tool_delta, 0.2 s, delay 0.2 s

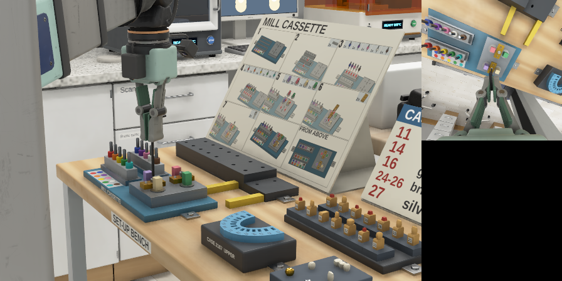R -94 267 1074, 0 100 1, 81 0 -59, 3. Camera 390, 0 25 97, 100 1 0

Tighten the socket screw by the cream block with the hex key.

R500500506501500438497
